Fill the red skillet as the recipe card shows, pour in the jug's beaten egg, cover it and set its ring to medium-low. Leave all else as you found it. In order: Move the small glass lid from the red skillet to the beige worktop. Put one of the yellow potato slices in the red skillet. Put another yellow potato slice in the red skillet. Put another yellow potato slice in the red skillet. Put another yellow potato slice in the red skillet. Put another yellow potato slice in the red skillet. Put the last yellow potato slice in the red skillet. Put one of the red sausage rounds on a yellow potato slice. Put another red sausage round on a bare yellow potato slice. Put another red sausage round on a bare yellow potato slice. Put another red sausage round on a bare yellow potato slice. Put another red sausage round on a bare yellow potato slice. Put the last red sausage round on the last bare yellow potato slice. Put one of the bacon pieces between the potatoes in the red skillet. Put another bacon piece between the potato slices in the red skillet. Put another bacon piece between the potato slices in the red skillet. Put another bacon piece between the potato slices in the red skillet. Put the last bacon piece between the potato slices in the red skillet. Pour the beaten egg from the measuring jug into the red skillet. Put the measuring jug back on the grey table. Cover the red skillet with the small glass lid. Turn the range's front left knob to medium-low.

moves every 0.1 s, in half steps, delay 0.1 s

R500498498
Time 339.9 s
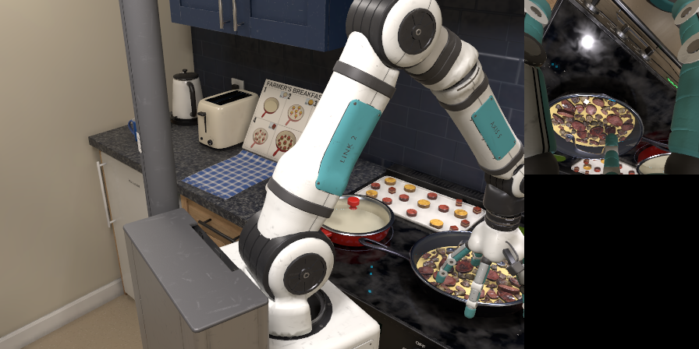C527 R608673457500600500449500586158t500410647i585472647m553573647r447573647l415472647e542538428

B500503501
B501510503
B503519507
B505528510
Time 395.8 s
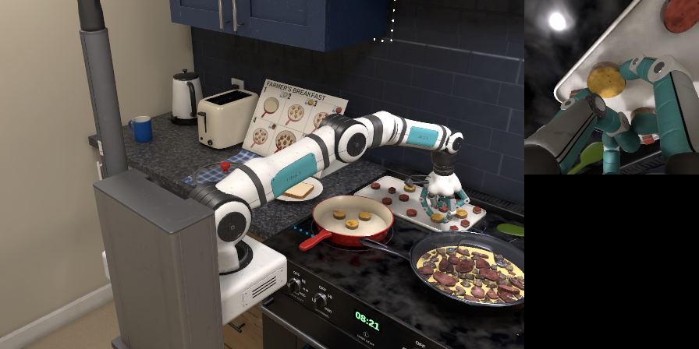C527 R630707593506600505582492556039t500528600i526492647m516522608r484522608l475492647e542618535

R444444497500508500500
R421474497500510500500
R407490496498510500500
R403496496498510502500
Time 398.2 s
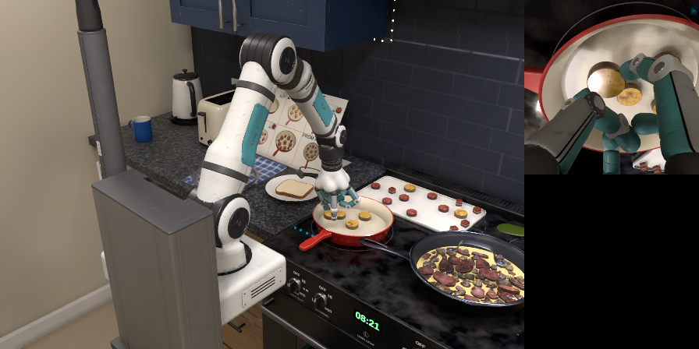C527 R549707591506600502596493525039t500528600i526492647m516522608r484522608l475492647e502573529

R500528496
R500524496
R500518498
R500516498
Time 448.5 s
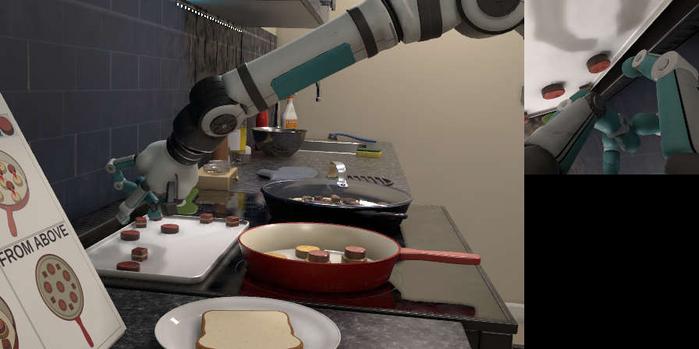C508 R449552506446572544444431545039t500528600i529491647m516522608r484522608l471491647e577466472

R483514536
R483520536
R487522529
R492524516
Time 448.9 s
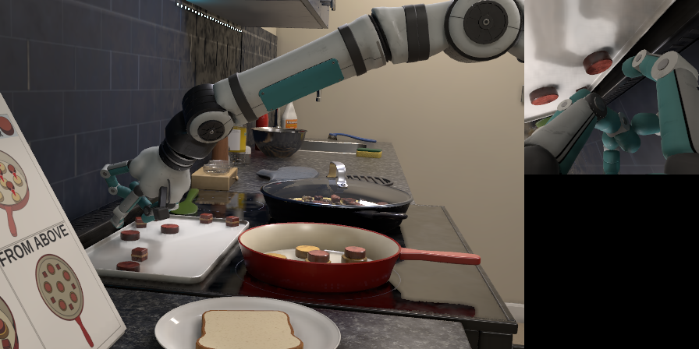C508 R445557513446572544444431546039t500528600i529491647m516522608r484522608l471491647e575477476

R499524509
R501522505
R502514504
hold
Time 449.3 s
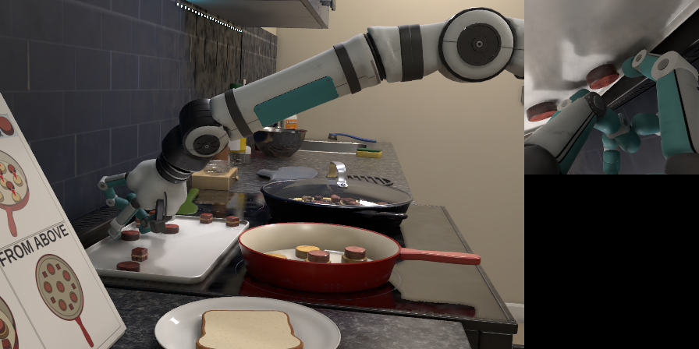C508 R444561514446572544444431546039t500528600i529491647m516522608r484522608l471491647e574481476

hold
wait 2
R503498502500502500500
hold
hold
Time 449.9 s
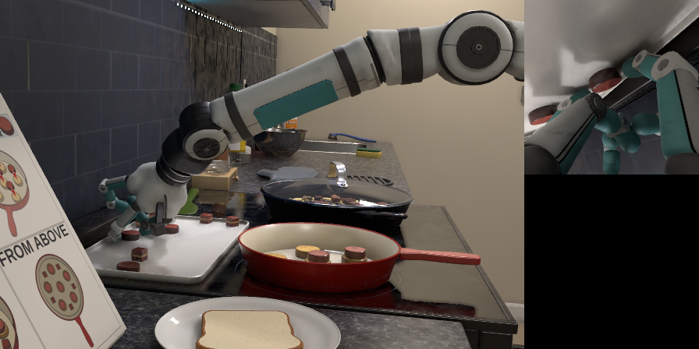C508 R444562514447572544444431546039t500528600i529491647m516522608r484522608l471491647e574483476

Ri496501500l508502500
Ri492502501
Ri492502500
hold
R504496500i494501498
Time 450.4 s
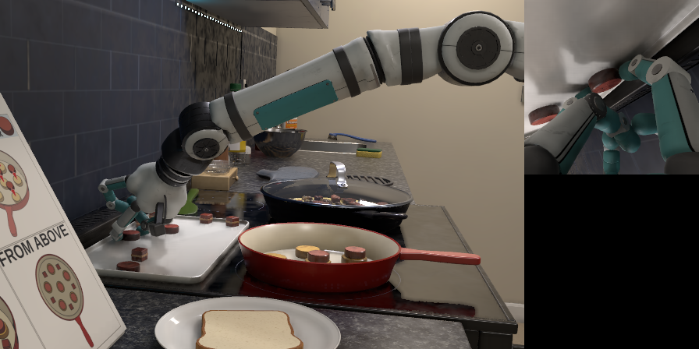C508 R444562514447572544444431546039t500528600i523493648m516522608r484522608l477493647e574483476

Ri493501497l504501499
Ri492501496l506501498
Ri493501496l508501497
Rl510501496
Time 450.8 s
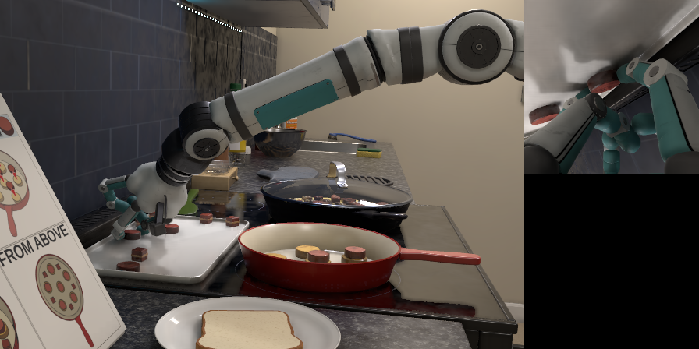C508 R444562514447572544444431546039t500528600i521493646m516522608r484522608l477493648e574482476

Ri495500497l511502495
hold
hold
R503464502499502502500
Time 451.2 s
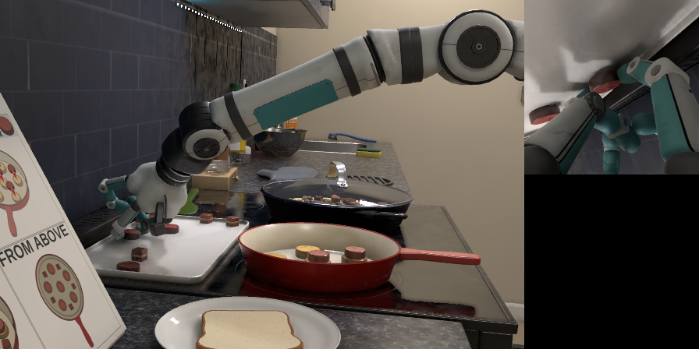C508 R444562514447572544444431546039t500528600i522493646m516522608r484522608l479494646e574482476

R506430501499506502500
R523412497500514500500
R543418491499524497500
R567446482498530499500
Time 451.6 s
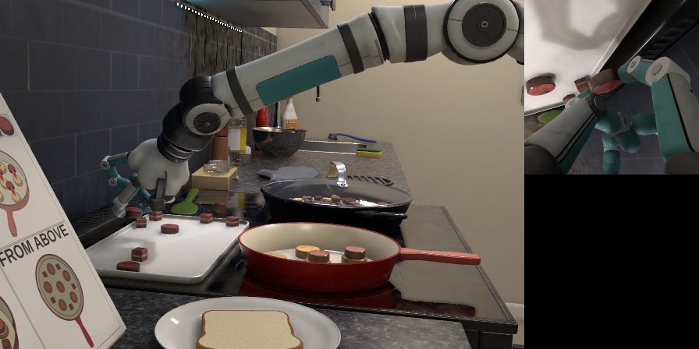C508 R447547514450572548449431550039t500528600i522493646m516522608r484522608l479494646e576468474

R589480477498532499500
R601496477499534497500
R603498476499536497500
R603500476498538499500
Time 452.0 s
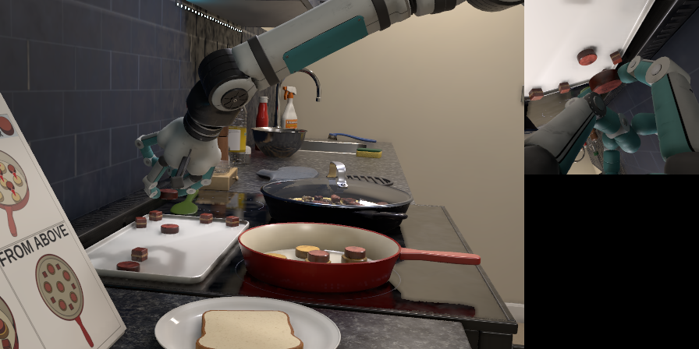C508 R467543509463573558462431562039t500528600i522493646m516522608r484522608l479494646e583451469

R603500476498540499500
R605500477501540498500
R603500476501538498500
R603500476501538498500
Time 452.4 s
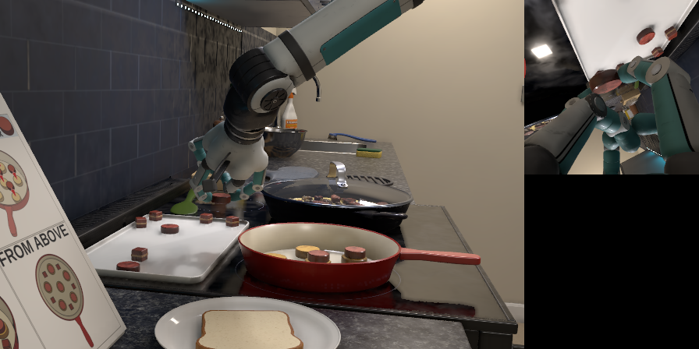C508 R490543504481573566481431570039t500528600i522493646m516522608r484522608l479494646e589441464

R603502476501536498500
R598504477501532498500
R590506479501528498500
R569520486501522498500
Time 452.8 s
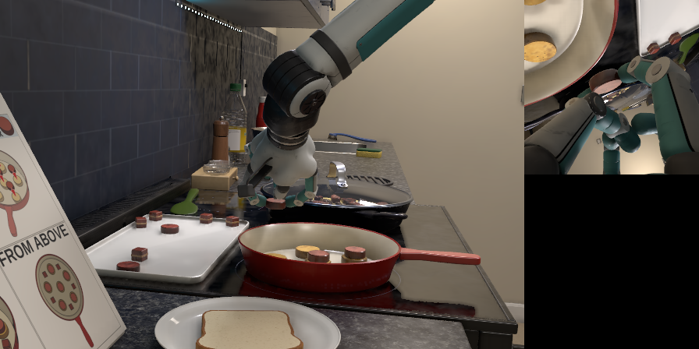C508 R512543498498572569499431572039t500528600i522493646m516522608r484522608l479494646e594434461

R547534491500514500500
R525528497500508500500
hold
hold
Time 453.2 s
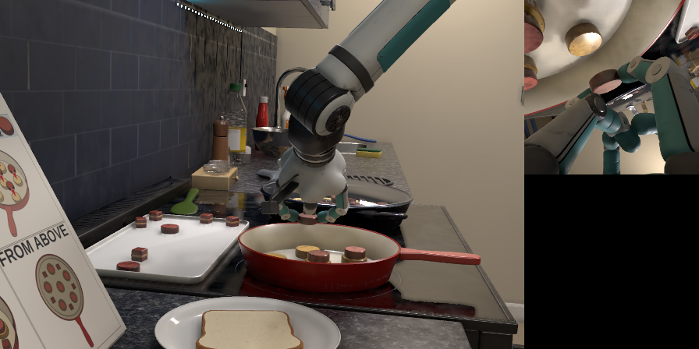C508 R520549497504572570506430571039t500528600i522493646m516522608r484522608l479494646e594435460

hold
R503514499499500497500
R503530499
R501532498
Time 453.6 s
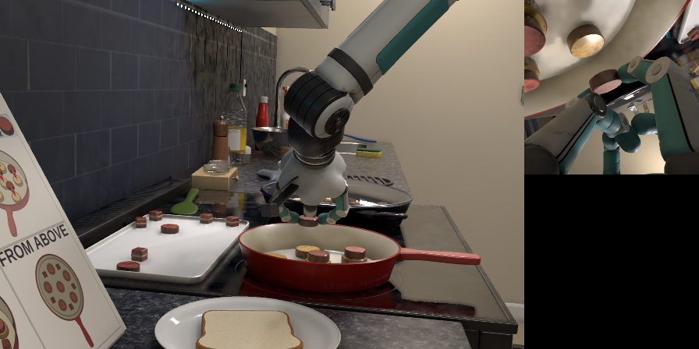C508 R521551496505572569505430572039t500528600i522493646m516522608r484522608l479494646e592437460

R502526501
R503522502
R503518502
R502510501498500499500
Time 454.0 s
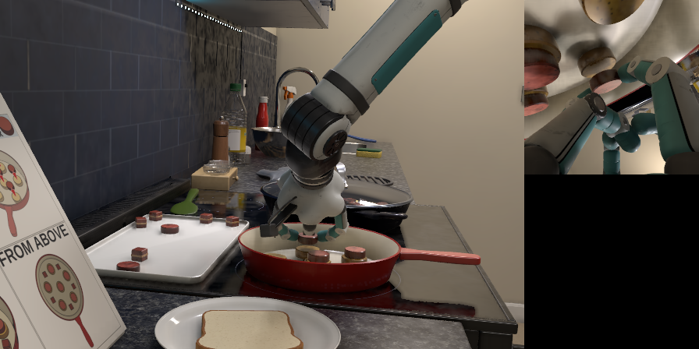C508 R521557496505572569505430572039t500528600i522493646m516522608r484522608l479494646e590441459

R502502501
hold
hold
Ri507498500l492497500
Ri507498499l493498499
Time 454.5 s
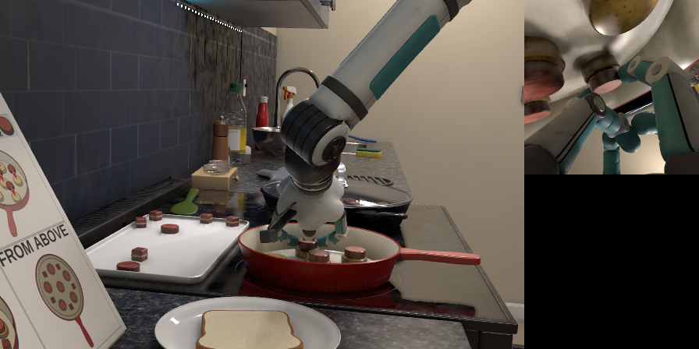C508 R521558496506572569505431572039t500528600i522493646m516522608r484522608l479494646e589441459

Ri507498499l493498499
Ri505498500l493498500
Ri502499501l497498501
Ri500500501l499499501
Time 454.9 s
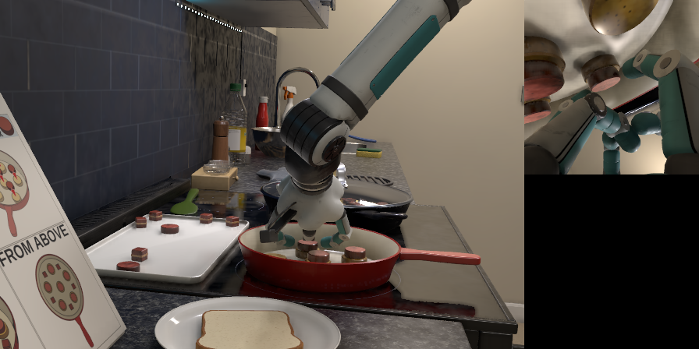C508 R521558496506572569505431572039t500528600i530490645m516522608r484522608l471491645e589441460

Ri499500501
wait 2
R502468501501500503500i499500500
R497438505501498503500
R476432516496488502500
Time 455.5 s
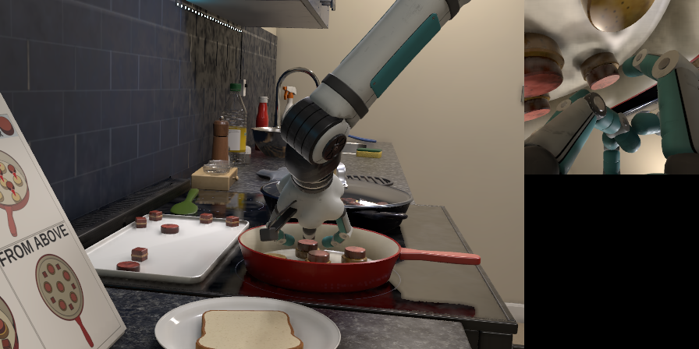C508 R520553496505572569505430572039t500528600i529490647m516522608r484522608l471491646e592437460

R450446528493478500500
R431468537489472498500
R420490543488466500500
R418498544488462500500
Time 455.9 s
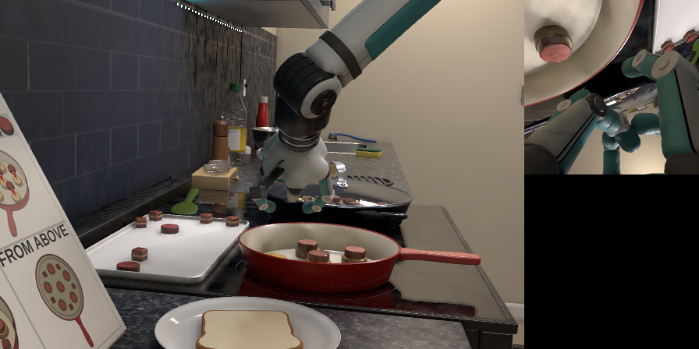C508 R507544502493576564492435576039t500528600i529490646m516522608r484522608l471491646e593436465

R418500544488460497500
R418500544488460497500
R416500545488460497500
R415502544488460497500
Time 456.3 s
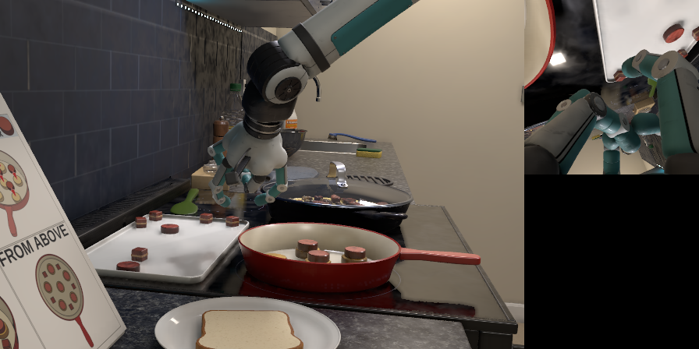C508 R488545511478582553467443575039t500528600i529490646m516522608r484522608l471491646e589442473

R416506543490460497500
R422514539491464495500
R432522536491470495500
R444526531494476499500
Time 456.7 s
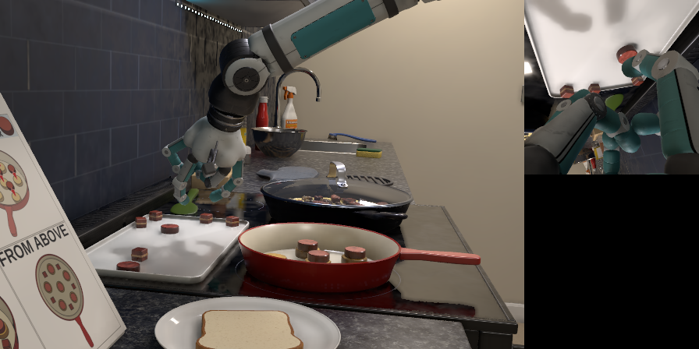C508 R469547520469587539445450567039t500528600i529490646m516522608r484522608l471491646e581457480

R455524524496482500500
R476514513498490499500
hold
R503498499499498502500
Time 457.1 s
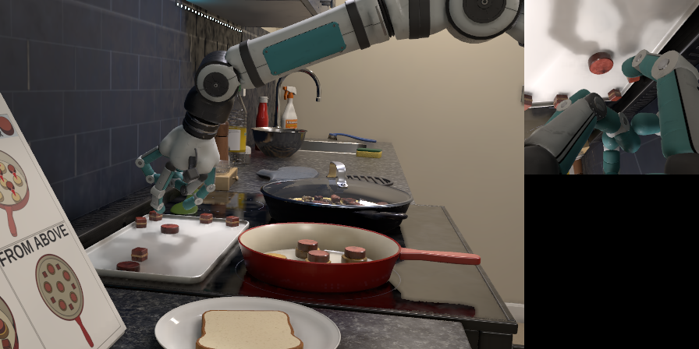C508 R461552524467588533437453562039t500528600i529490646m516522608r484522608l471491646e578467483

hold
hold
hold
hold
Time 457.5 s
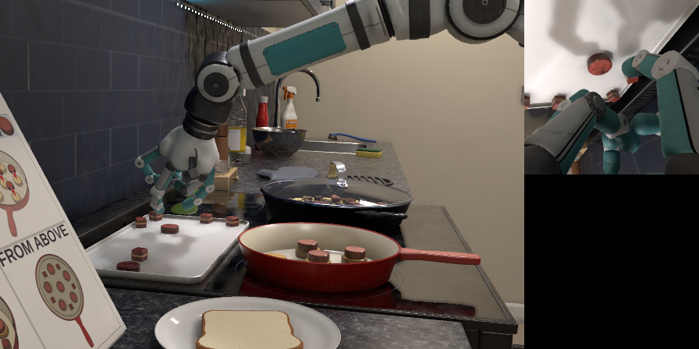C508 R461552524466588533437453561039t500528600i529490646m516522608r484522608l471491646e578467483

hold
R502500501
hold
hold
R503496499
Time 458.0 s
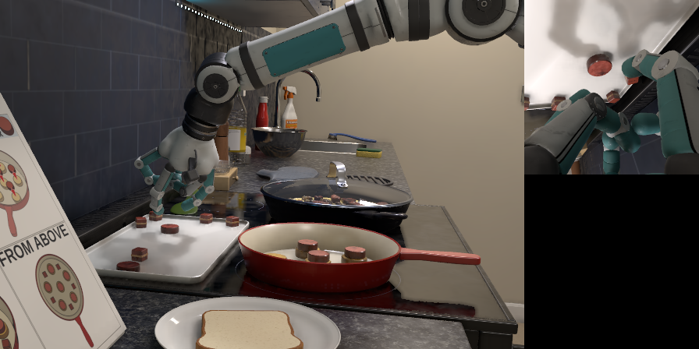C508 R461552524466588533437453561039t500528600i529490646m516522608r484522608l471491646e578467483

hold
R500502507
R496512521
R496522526
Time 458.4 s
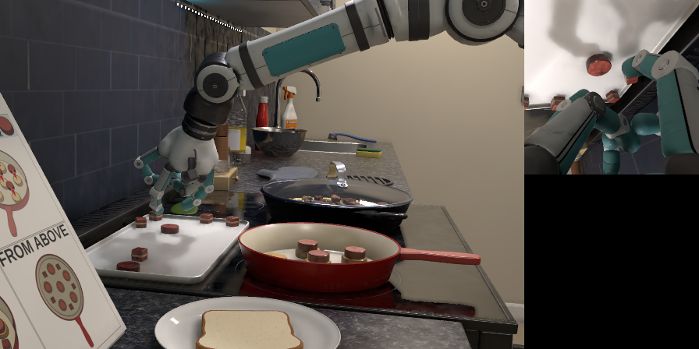C508 R460552524466588533437453561039t500528600i529490646m516522608r484522608l471491646e578468484

R497524524500502500500
R500522516
R500522507
R501520503
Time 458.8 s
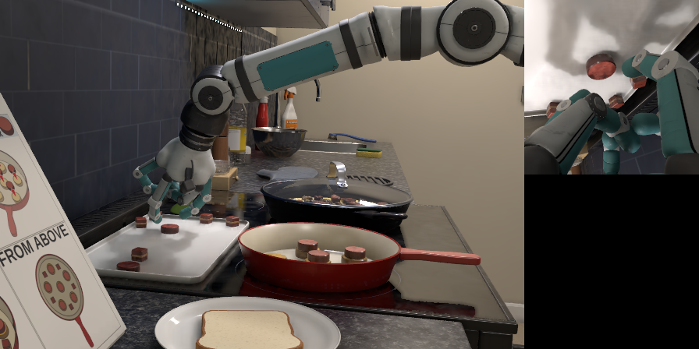C508 R459558529467588533437453562039t500528600i529490646m516522608r484522608l471491646e576477486

R503518502
R503512502
hold
hold
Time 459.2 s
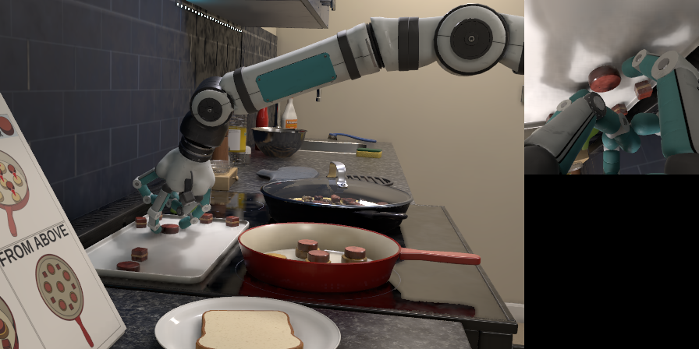C508 R459562529466588533437453562039t500528600i529490646m516522608r484522608l471491646e576479486

hold
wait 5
Ri492503500l508502500
hold
Rl507502500
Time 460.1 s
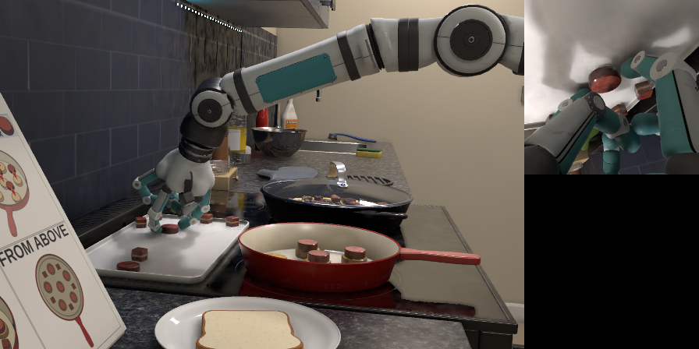C508 R459562529466588533437453562039t500528600i524492647m516522608r484522608l476492647e576479486

hold
Ri497501499l504502500
Ri495501499l506502499
Ri494500498l507502499
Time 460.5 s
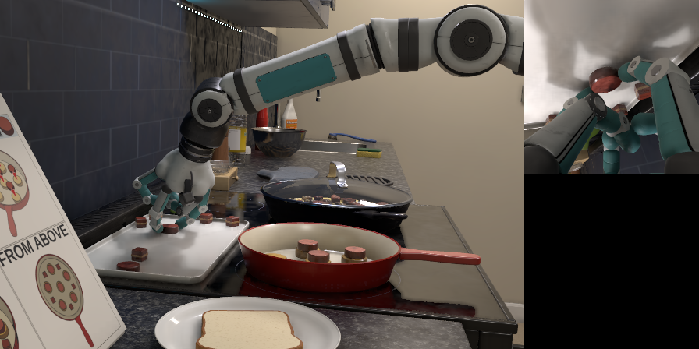C508 R459562529466588533437453562039t500528600i523493647m516522608r484522608l478494648e576479486

Ri492500498l508501497
Ri491500497l508500496
R504498500i490500496l508499496
hold
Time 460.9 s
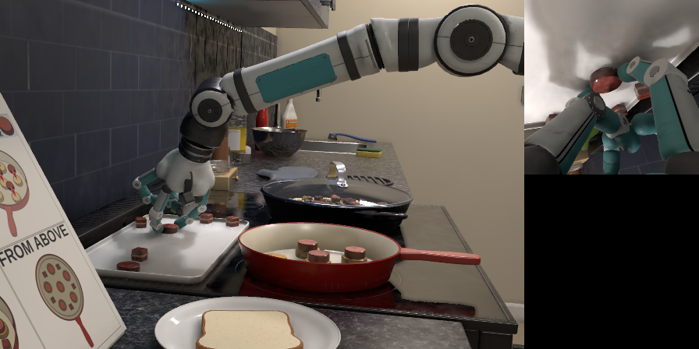C508 R459562529466588533437453562039t500528600i522493647m516522608r484522608l479494647e576479486

hold
R503464499
R505432499
R516414489
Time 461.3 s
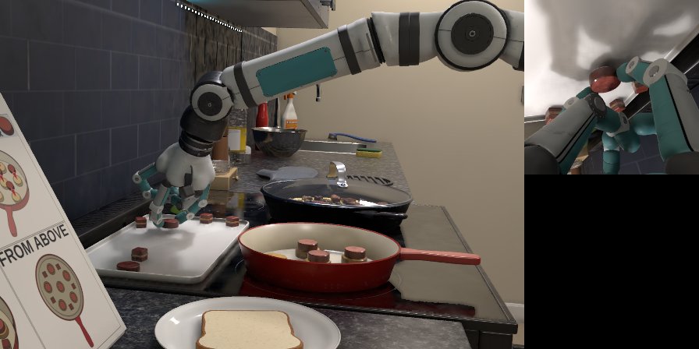C508 R459555529466588533437453562039t500528600i522493647m516522608r484522608l478493647e577474486

R530418478499500497500
R545444464
R560478455498500499500
R569492448498500499500
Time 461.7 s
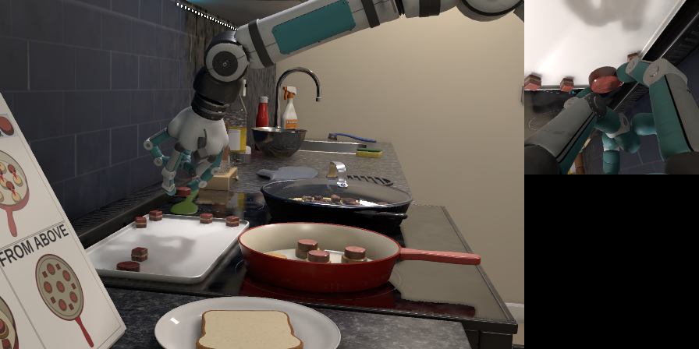C508 R468543522467589533437453562039t500528600i522492647m516522608r484522608l478493647e584453482

R576496441498500496500
R580498437
R582498438
R582498438497500498500
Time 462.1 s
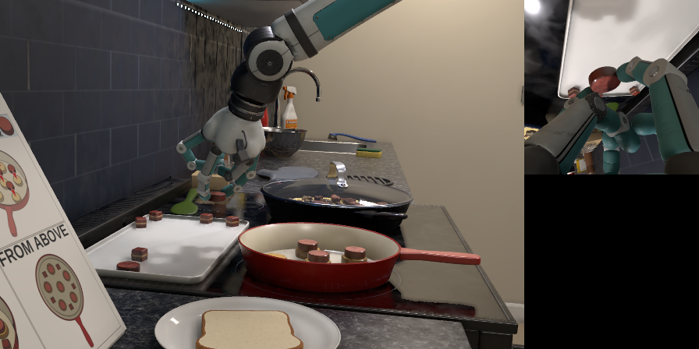C508 R485543508468589532436455562039t500528600i522492647m516522608r484522608l478493647e594436476

R582498438
R579498438498500496500
R579498438498500496500
R580498437
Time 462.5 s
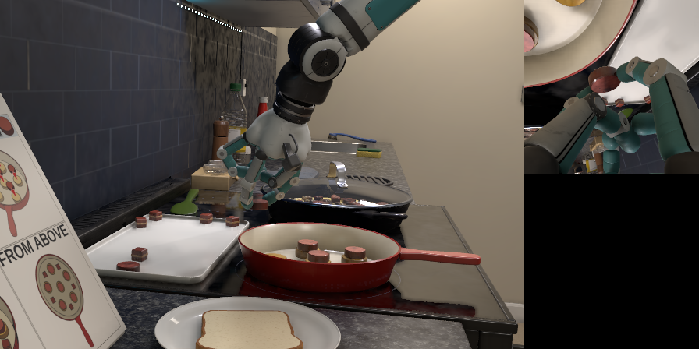C508 R503543493469590530435456563039t500528600i522492647m516522608r484522608l478493647e604424470

R580498437498500496500
R579498438
R579500438
R578500440497500498500
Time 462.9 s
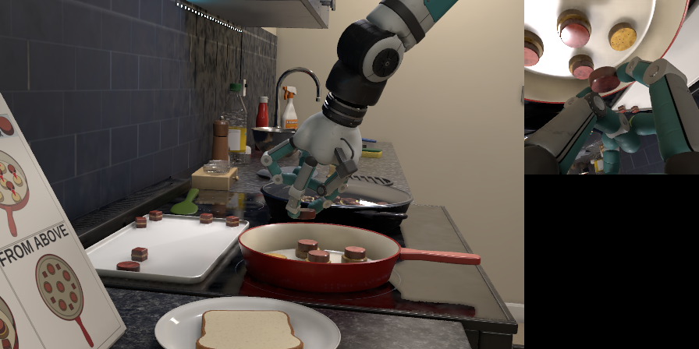C508 R521543479470591530435458563039t500528600i522492647m516522608r484522608l478493647e615417464

R574500444
R560512455
R542530469
R525530482
